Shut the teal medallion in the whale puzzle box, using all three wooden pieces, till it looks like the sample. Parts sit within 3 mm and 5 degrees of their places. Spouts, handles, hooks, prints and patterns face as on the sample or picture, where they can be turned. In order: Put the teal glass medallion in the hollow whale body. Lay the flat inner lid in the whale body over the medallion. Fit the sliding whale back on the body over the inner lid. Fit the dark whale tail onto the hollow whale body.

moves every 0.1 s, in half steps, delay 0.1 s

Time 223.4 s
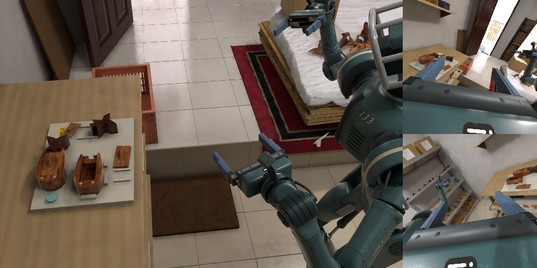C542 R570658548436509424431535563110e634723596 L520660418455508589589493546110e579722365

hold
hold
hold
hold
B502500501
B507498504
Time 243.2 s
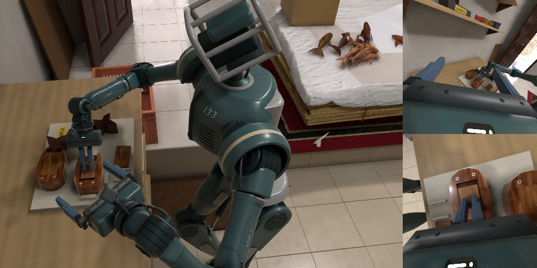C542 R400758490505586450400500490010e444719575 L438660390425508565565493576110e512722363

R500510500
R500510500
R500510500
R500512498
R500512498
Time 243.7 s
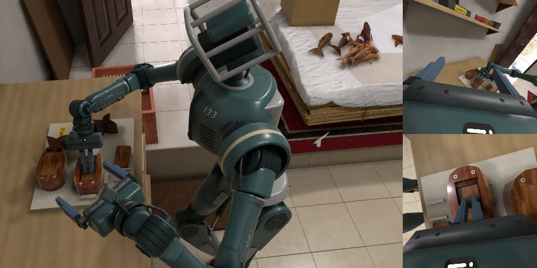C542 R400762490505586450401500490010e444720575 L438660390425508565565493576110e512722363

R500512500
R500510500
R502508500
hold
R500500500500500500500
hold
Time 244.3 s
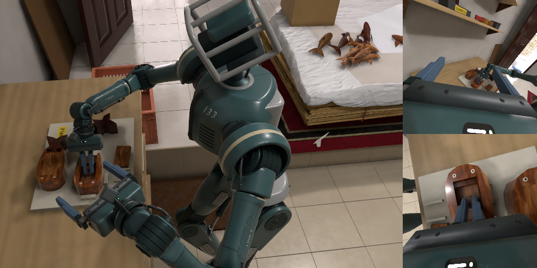C542 R400763490505586449401499490010e444720575 L438660390425508565565493576110e512722363

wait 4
R502500500502500500511
hold
hold
hold
R500498502
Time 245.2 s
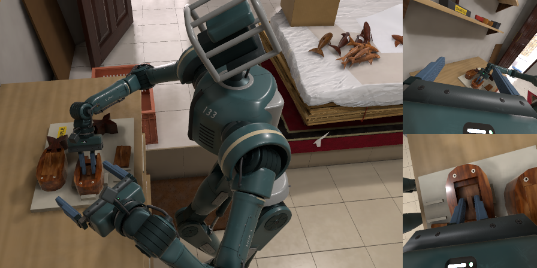C542 R400763490505587450401500490021e444720575 L438660390425508565565493576110e512722363

R500488502
R502472502
R509454511
R520446527500502500500
R542466551500504500500
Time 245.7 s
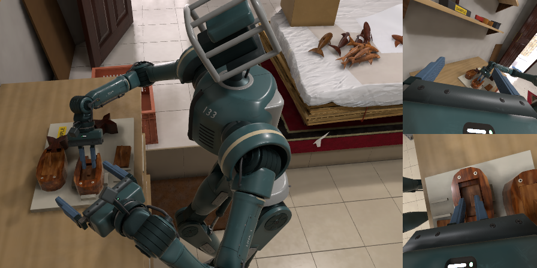C542 R403753494504586450400499491021e445717579 L438660390425508565565493576110e512722363

R561492572500506498500
R568502582500508498500
R566504580502508500518
R561510572502506500500
R552516561500504498500
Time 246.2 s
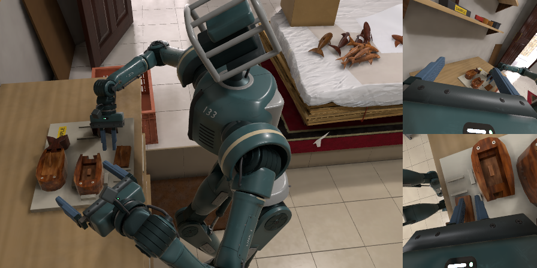C542 R421754514501587451400500498036e462703600 L438660390425508565565493576110e512722363

R533520538500502498500
R515520517
R504514506
hold
hold
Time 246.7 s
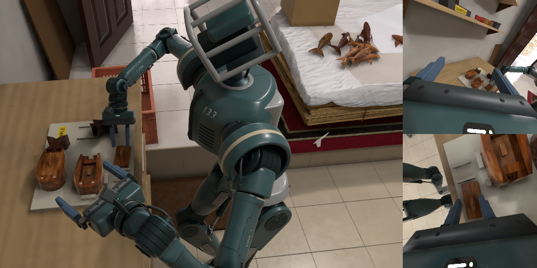C542 R424757518501587451400500498039e467697605 L438660390425508565565493576110e511722363

hold
R498512500500502500500
R496526502
R498536502
R498540502498500498500
R498534500
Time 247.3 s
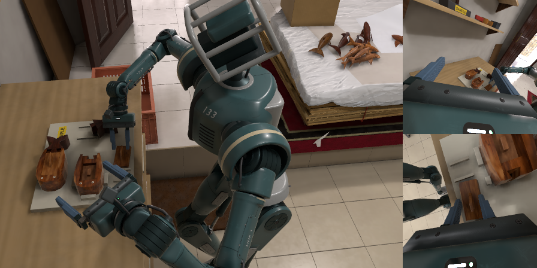C542 R424763518501587450400500499039e467700604 L438660390425508565565493576110e512722363

R500526500
R500514500
hold
R500500500
hold
R500500500500500500460
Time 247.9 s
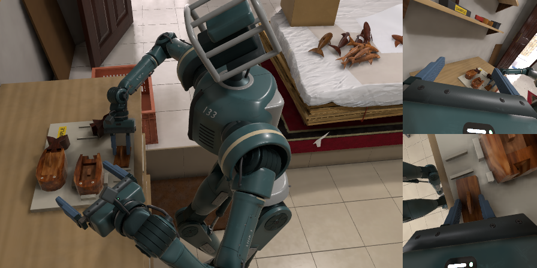C542 R424768518501586450400501499039e467702603 L438660390425508565565493576110e512722363

hold
hold
hold
hold
hold
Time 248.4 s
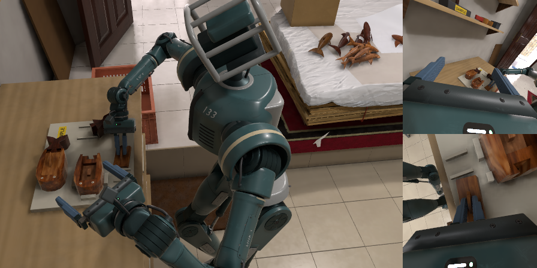C542 R424768518501586450400501499012e467702603 L438660390425508565565493576110e512722363

R500498500
R500488500
R500474500
R494450502
R484430505500498500500
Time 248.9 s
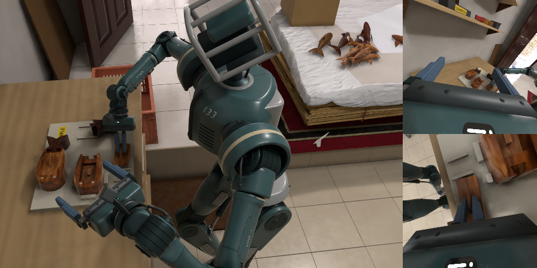C542 R423760519501586450400501499011e467699604 L438660390425508565565493576110e512722363

R461428513502496500500
R437440520502494500500
R418464526500492500500
R408490526498490502500
R415514524500492502500
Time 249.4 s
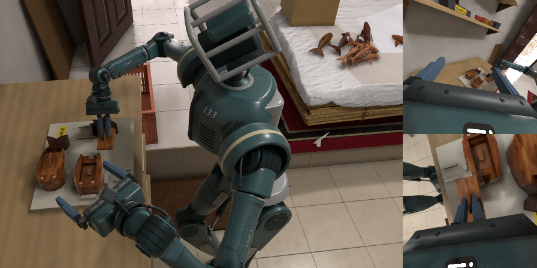C542 R406749524504587450400501493011e461703600 L438660390425508565565493576110e512722363

R431530521500494502500
R461534513500496502500
R484530505
R496518500
hold
